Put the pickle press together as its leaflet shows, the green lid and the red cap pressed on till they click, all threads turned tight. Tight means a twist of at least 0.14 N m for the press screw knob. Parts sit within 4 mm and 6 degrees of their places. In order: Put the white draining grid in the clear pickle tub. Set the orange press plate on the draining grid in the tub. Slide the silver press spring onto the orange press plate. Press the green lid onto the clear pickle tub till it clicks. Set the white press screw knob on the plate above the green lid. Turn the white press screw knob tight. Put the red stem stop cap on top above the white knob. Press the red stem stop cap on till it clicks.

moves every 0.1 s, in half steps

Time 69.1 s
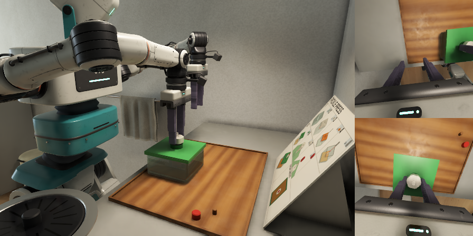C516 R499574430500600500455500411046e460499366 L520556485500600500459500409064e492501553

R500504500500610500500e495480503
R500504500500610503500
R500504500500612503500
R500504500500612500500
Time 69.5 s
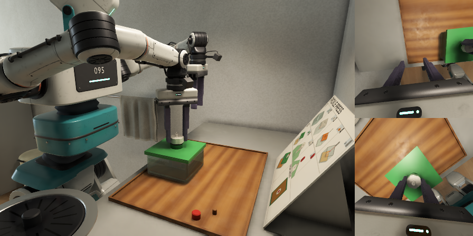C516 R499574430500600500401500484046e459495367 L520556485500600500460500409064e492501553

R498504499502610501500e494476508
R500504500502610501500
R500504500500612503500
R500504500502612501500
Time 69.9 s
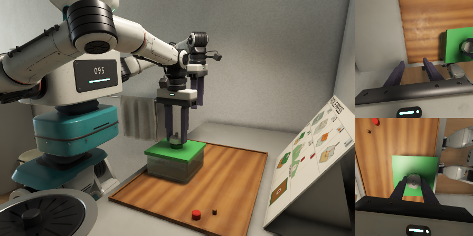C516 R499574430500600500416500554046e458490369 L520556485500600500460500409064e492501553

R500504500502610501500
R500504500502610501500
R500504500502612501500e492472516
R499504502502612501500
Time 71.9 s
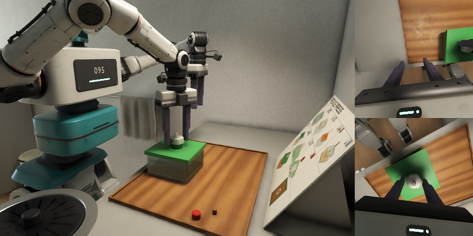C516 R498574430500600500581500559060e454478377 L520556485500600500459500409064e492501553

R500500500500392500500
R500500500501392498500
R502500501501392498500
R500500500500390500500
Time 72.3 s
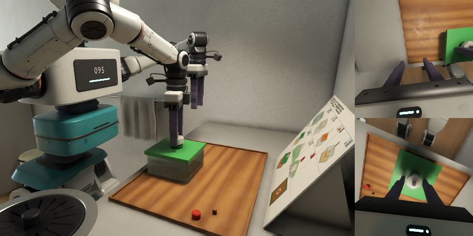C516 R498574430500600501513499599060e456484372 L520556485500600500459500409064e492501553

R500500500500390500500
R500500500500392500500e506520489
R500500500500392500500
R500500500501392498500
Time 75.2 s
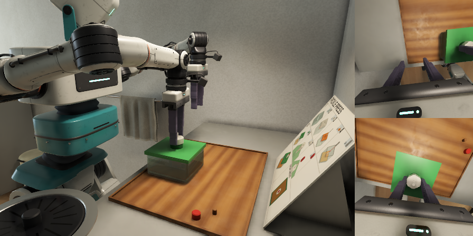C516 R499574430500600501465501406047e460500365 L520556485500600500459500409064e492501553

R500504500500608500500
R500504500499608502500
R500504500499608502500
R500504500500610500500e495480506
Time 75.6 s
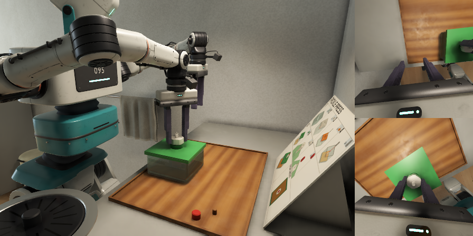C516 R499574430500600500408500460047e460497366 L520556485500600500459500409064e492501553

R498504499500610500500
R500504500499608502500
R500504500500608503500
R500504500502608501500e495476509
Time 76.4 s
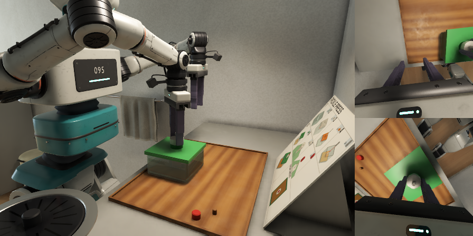C516 R499575430500600500467500594047e457487370 L520556485500600500459500409064e492501553

R500508500502608501500
R500510500502610501500e492474519
R500510500502610501500
R500510500502608501500
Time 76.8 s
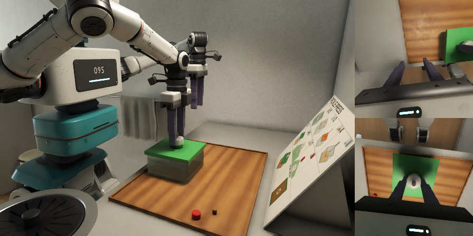C516 R499575430500600500555500584047e455481375 L520556485500600500459500409064e492501553

R500510500502608501500
R500510500500602500500
R500510500500564500500
R500510500500526500500
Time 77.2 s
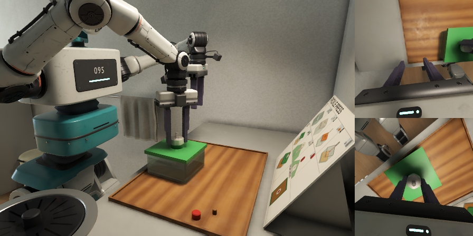C516 R499575430500600500595500533047e453477379 L520556485500600500460500409064e492501553

hold
hold
hold
R498510499
R498510499500510500500
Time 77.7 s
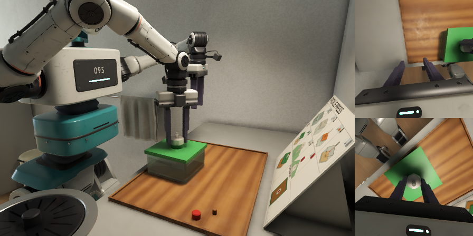C516 R499575430500600500595500530046e453477379 L520556485500600500459500409064e492501553

R498510499500518500500
R498510499502514501500
hold
R498510499500504500500
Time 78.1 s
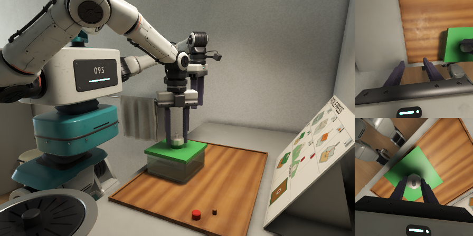C516 R499575430500600500597500522046e453476379 L520556485500600500459500409064e492501553

hold
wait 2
R497510500500506500500
R497510500500522500500
R500510500502536501500
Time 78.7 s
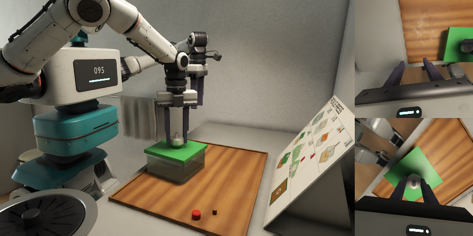C516 R499575430500600500599500513046e453475380 L520556485500600500459500409064e492501553

R500510500502530501500
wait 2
R499506502500502500500
R500502500500500500518
R500500500
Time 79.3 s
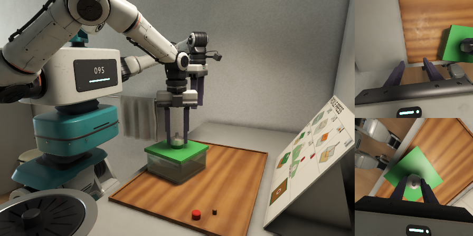C516 R499575430500600501600500506046e452475380 L520556485500600500459500409064e492501553

hold
hold
R500498500
R500484500
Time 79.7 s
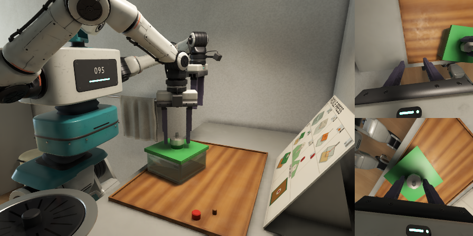C516 R499575430500600501600500505064e452475380 L520556485500600500459500409064e492501553

R500466500500498500481
R502448494500490500500
R503438484500480500500
R505454465500456500500
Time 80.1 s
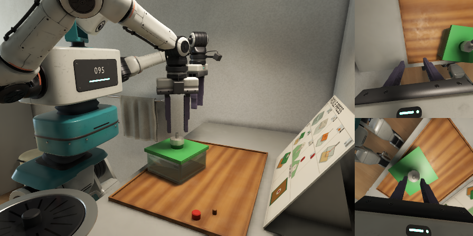C516 R499565428501600501599499513045e449471378 L520556485500600500459500409064e492501553

R508480450500432500500
R511506436500418500500
R514520431500410500500
R512528429500404500500
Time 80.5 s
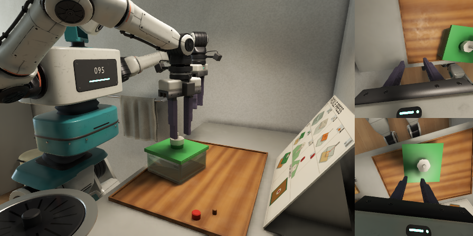C516 R502565413500600501569499572045e449477365 L520556485500600500459500409064e492501553

R512532429498404499500
R513532428498404499500e496538452
R513532428498404499500e495536456
R513532428498404499500
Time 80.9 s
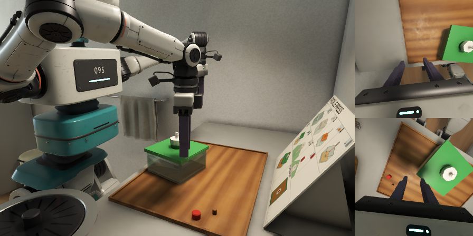C516 R505572398500600501504499600045e448486353 L520556485500600500459500409064e492501553

R512532429500404500500
R514530431500404500500
R515530429498404499500
R513532428498402499500
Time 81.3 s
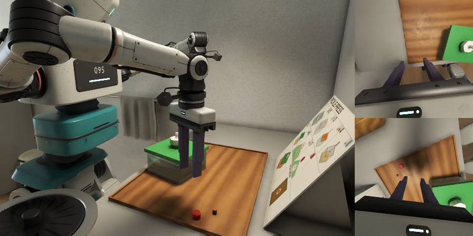C516 R508579382500600500437500577045e446495344 L520556485500600500459500409064e492501553

R512532429498404499500e488530474
R512532435498410499500
R512534442500422500500
R508530460500446500500
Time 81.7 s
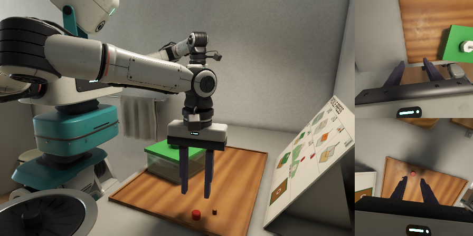C516 R511586369500600501404500526045e444503339 L520556485500600500460500409064e492501553

R504524477498470499500
R501512493498486499500
hold
hold
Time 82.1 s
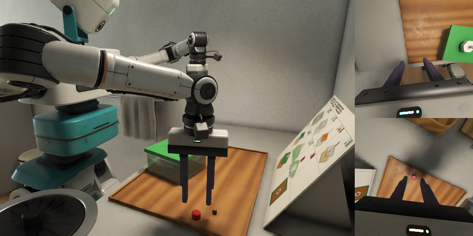C516 R511588367500600500401500517045e443505338 L520556485500600500460500409064e492501553

R502514501
R500528503
R499544502
R500550500
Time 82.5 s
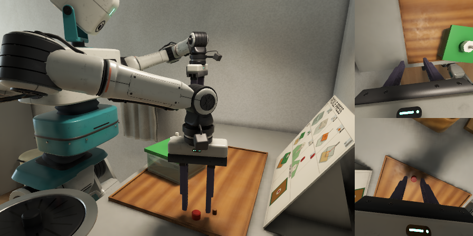C516 R511595367500600500401500517045e444507338 L520556485500600500459500409064e492501553

R500540500
R500522500
hold
hold
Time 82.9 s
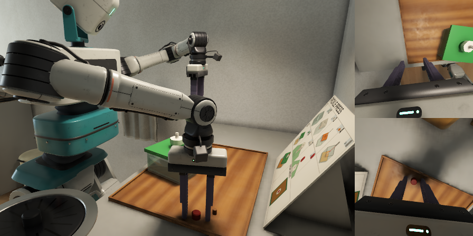C516 R511600367500600500401500517045e445510338 L520556485500600500459500409064e492501553

R500500500500500500460
R500500500500500500460
R500500500500500500460
R500500500500500500470
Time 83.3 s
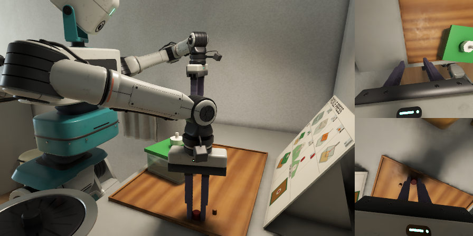C516 R511600367500600500401500517021e445510338 L520556485500600500459500409064e492501553

hold
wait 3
R499488507
R496474520
R493456543
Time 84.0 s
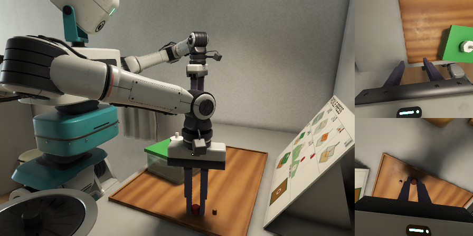C516 R510596370500600500401500517021e445509339 L520556485500600500459500409064e492501553

R488444565e509462518
R486434579e512454526
R485432587
R484434588
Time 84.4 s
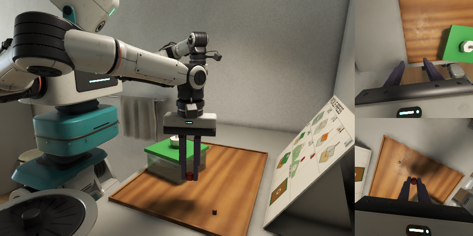C516 R507582388501600500401501517021e447500344 L520556485500600500459500409064e492501553

R484438588
R484444591
R483448595
R482452597
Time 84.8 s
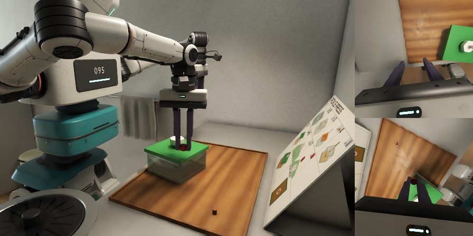C516 R503569408500600500401500517021e451493353 L520556485500600500459500409064e492501553

R483456595
R483466592e518472559
R485476584
R490490559
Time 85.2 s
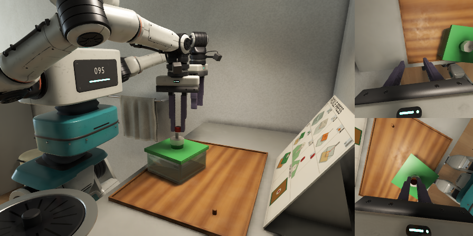C516 R499563427500600499401500517021e455487365 L520556485500600500459500409064e492501553

R495502535
R497504516
hold
hold
hold
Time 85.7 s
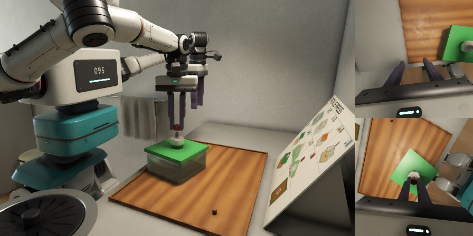C516 R499563430500600500401500517021e456487368 L520556485500600500459500409064e492501553

R501504498
R501510498
R500514500
R500516500
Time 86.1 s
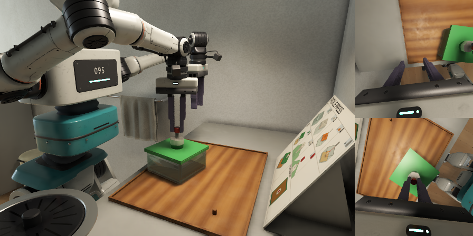C516 R499565430500600500401500517021e457488368 L520556485500600500459500409064e492501553

R500518500
R500518500
R500512500
hold
hold
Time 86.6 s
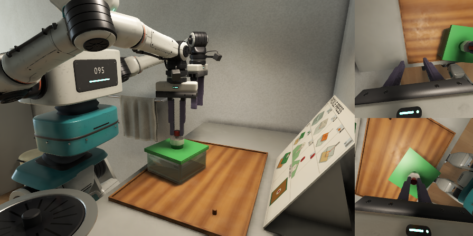C516 R499568430500600500401500517021e457489368 L520556485500600500459500409064e492501553

R500504500500500500512
hold
hold
hold
hold
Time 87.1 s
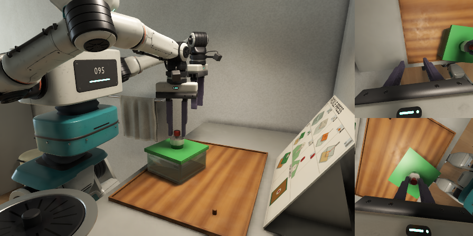C516 R499569430500600500401500517033e457489368 L520556485500600500459500409064e492501553

hold
R500490500
R500472500
R500468500
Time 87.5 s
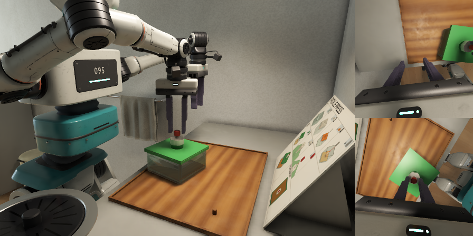C516 R499565430500600500401500517033e457488368 L520556485500600500460500409064e492501553

R500482500
R500494500
hold
hold
R500500500500500500467
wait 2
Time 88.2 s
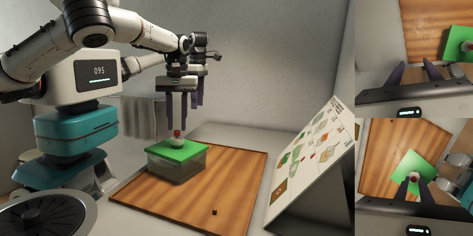C516 R499563430500600500401500517033e456487368 L520556485500600500459500409064e492501553

hold
hold
hold
R500502500
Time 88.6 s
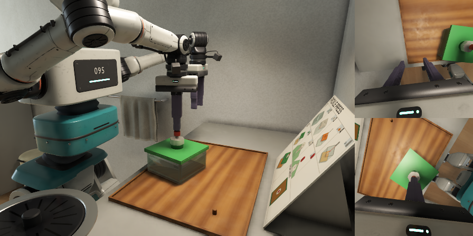C516 R499563430500600500401500517000e456487368 L520556485500600500459500409064e492501553

R500508500
R500512500
R500508500
hold
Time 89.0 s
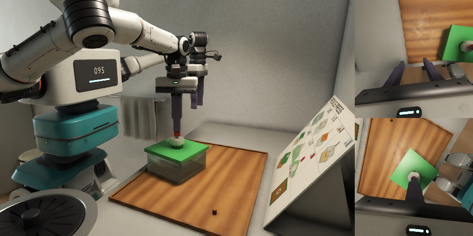C516 R499564430500600500401500517000e457488368 L520556485500600500459500409064e492501553

hold
R500516500
R500526500
R498532499
R498538499
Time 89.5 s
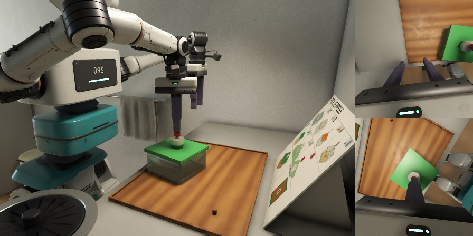C516 R499565430501600500401501517000e457488368 L519556485500600500459500409064e492501553

R500538500
R500536500
R498522499
R498508499
R500506500
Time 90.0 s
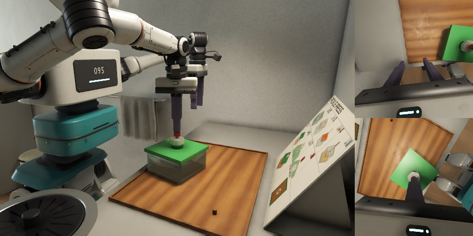C516 R499565430501600500401501517000e457488368 L520556485500600500460500409064e492501553

R500506500
hold
hold
R500496497
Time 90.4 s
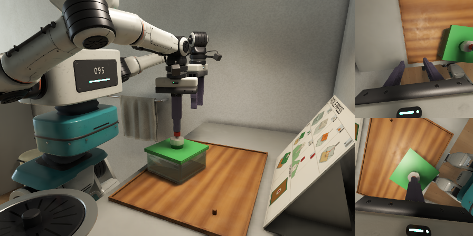C516 R499565430500600500401500517000e457488368 L520556485500600500460500409064e492501553

R496482492500500500540
R488468477500500500540
R476462460500500500540
R465466439500500500540e459476443
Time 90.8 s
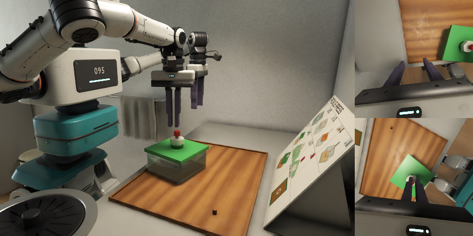C516 R495558423501600500401501517021e453485363 L520556485500600500459500409064e492501553

R457472423500500500540e448478431
R453478416499500502540
R451480415500500503540
R453480419500500503540
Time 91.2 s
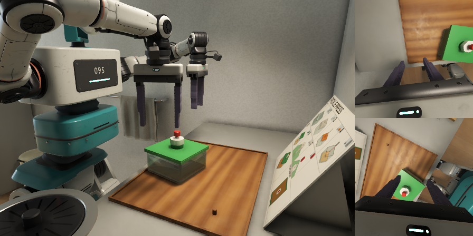C516 R487554407501600500401500517091e441483347 L520556485500600500459500409064e492501553

R459482427499500502538
R469488446
R481492466
R491496482
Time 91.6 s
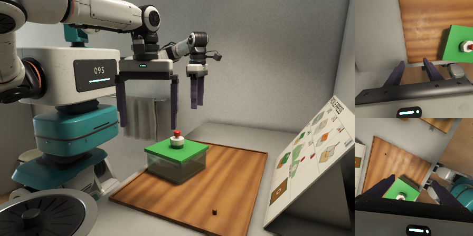C516 R480550395500600500401500517128e431484337 L520556485500600500460500409064e492501553

hold
hold
hold
hold
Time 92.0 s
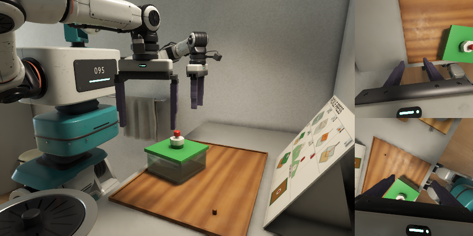C516 R480550394500600500401500517128e431484337 L520556485500600500460500409064e492501553

hold
hold
hold
hold
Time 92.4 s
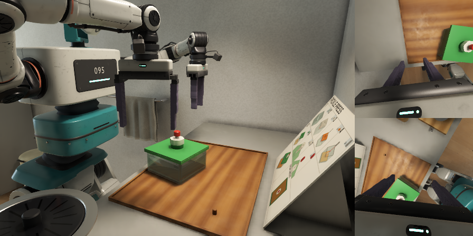C516 R480550394500600500401500517128e431484337 L520556485500600500459500409064e492501553

hold
hold
hold
hold
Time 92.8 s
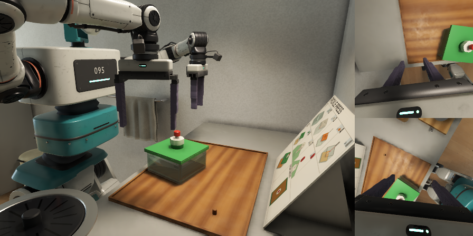C516 R480550394500600500401500517128e431484337 L520556485500600500459500409064e492501553

done
